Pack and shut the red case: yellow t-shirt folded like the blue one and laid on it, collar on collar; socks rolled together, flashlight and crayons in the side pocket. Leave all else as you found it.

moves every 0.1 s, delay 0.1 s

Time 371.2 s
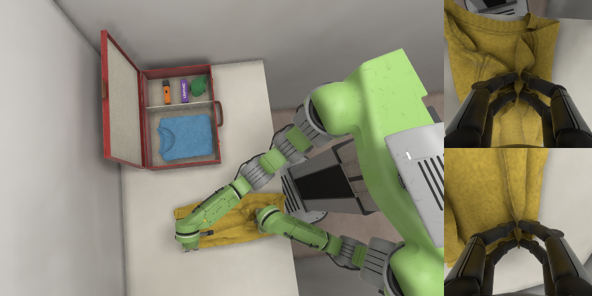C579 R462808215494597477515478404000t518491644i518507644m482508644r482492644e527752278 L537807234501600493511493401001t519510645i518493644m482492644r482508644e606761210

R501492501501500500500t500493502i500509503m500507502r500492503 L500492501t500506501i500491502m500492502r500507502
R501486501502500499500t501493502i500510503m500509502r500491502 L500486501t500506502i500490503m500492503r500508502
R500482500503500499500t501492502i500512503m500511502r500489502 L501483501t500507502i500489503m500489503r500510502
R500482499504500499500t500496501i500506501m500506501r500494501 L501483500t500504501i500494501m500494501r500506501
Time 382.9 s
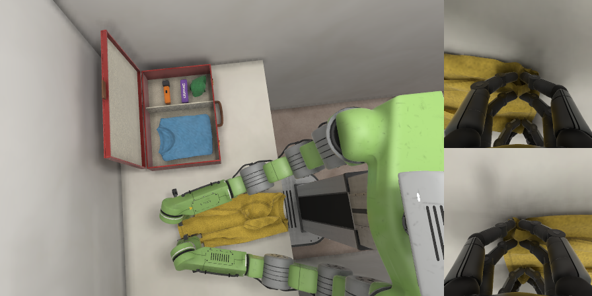C579 R453811242500600493597501523005t519489645i518510644m482511645r482490645e525745272 L463810213499600507404501474001t519510644i518493643m482493643r482508643e540747198

R501502500i500506502 Lt500498500i500502500m500503500r500497500
Rt500500501i500497499m500496499r500504499 Lm500502500r500498500
Rt500508497i500486495m500486495r500515495 Lt500501501i500498501m500498501r500501501
R502503500t500514494i500477490m500478490r500523490 L502503501t500503501i500495502m500494502r500504501
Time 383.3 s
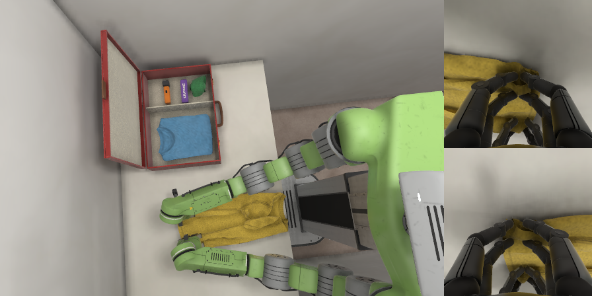C579 R453810241500600493597501523013t519486646i518516646m482515646r482485647e525745272 L463810213499600507404501474002t518510645i518492644m482493644r482508644e540747198

Rt500512495i500482492m500483492r500517492 Lt500504502i500494503m500493503r500506502
Rt500506498i500491497m500493498r500507497 Lt500504502i500493503m500494502
Rt500503499i500495499m500497500r500503499 Lt500504502i500492503
Lt500500501i500499501m500504499r500497499
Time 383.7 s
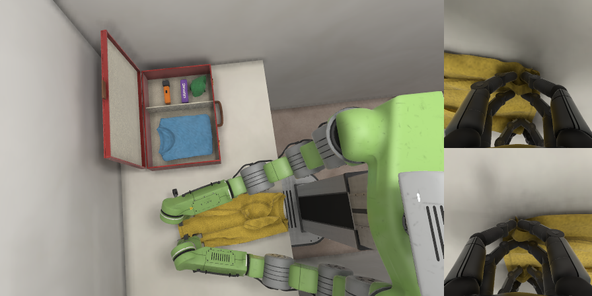C579 R453811241500600493597501523000t519491644i518507644m482506643r482495643e526745272 L463810213499600507404501474005t518512646i518491645m482487646r482513646e540747198

Rt500503499i500497499m500497499r500503499 L502504500t500495498i500507498m500511496r500489496
R501502500t500501500i500499500m500499500r500501500 Lt500490496i500514495m500517493r500483493
Ri500500501m500501500r500499500 Li500512495
Ri500498500m500499500r500501500 Li500511495
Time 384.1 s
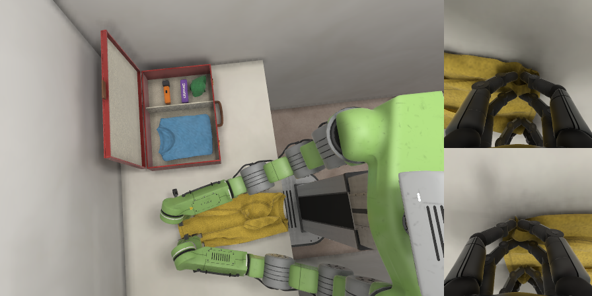C579 R453811241500600493597501523001t519490645i518507645m482507644r482494644e526745272 L464810213499600507404501474001t518510645i518493644m482493644r482508644e541747198

Rt500506498i500491496m500492497r500508497 Lt500487494i500517491m500518491r500483491
R502503501t500511496i500485492m500485493r500515493 L502504500
hold
Rt500509497i500487494m500489495r500511495 Li500517492m500517492r500483492
Rt500507498i500490496m500492497r500509497
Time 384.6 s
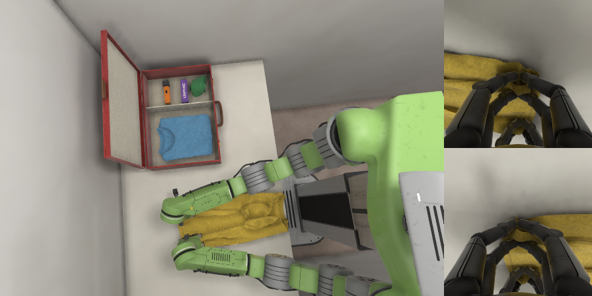C579 R454811242500600493597501523000t519491645i518507645m482505644r482495644e526745272 L464810213499600507404501474000t518509645i518493644m482494644r482507644e541747198

Rt500512495i500483492m500485493r500515493 Lt500482491i500524487m500523487r500477487
R502503500t500514493i500479489m500481490r500519489 L502504500t500481490i500525485m500525485r500475485
Rt500518490i500473484m500475485r500525485 L503504500i500526485r500474485
Rt500519489i500472483m500474484r500526483 Lm500526485
R503503500r500526484
Ri500472483
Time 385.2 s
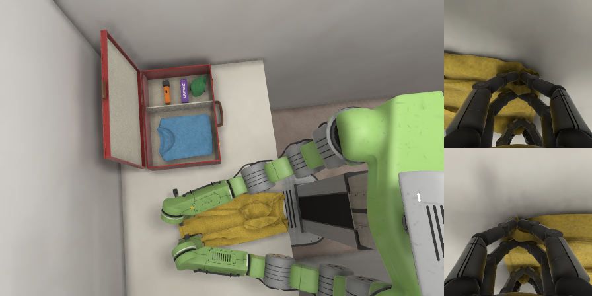C579 R454810242500600493597501523000t519492645i518507645m482505644r482495644e526745272 L464810213499600507404501474000t518509645i518493644m482494644r482507644e541747198

hold
R501503501
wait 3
R502498500 L503499501
R503493500 L504494501
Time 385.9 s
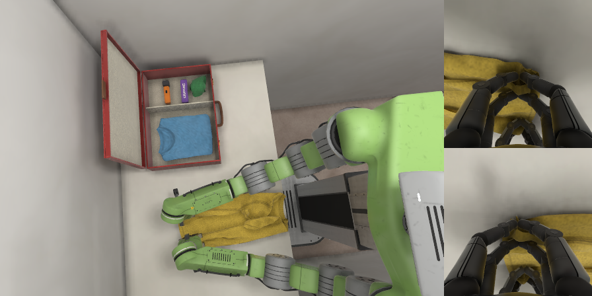C579 R454810242500600493597501523000t519492645i518507645m482505644r482495644e526745273 L464810213499600507404501474000t518509645i518493644m482494644r482507644e541747198

R503490500 L504490500
R504488501 L504488500
R505485502500501502500 L505485501500501502500
R507483502499502503500 L506484501499501503500
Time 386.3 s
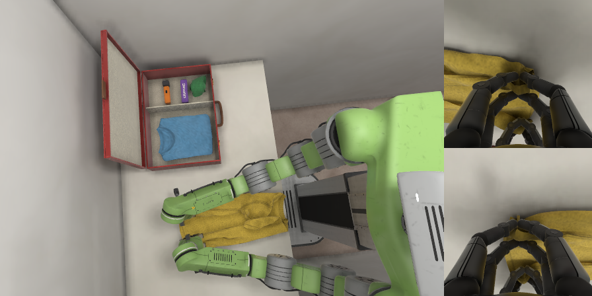C579 R455806242500600493597501523000t519492645i518507645m482505644r482495644e528745273 L465806214499600507404501474000t518509645i518493644m482494644r482507644e543747198

R508482502499502503500 L507483501499501504500
R508483502500502503500 L506483500499502504500
R507483502500502504500 L507483500500502504500
R506484502500502504500 L506484500500501503500
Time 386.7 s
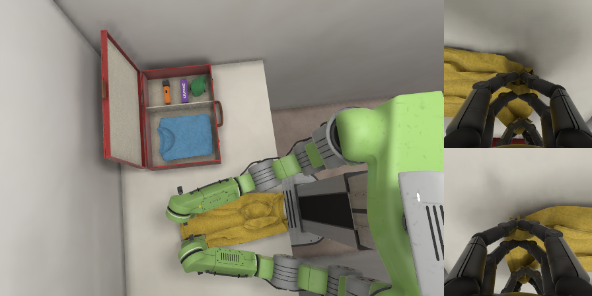C579 R458798243495600492598507520000t519492645i518507645m482505644r482495644e533746274 L468798214493600506403495476000t518509645i518493644m482494644r482507644e547747197

R504490502 L504491500
R502497501
hold
hold
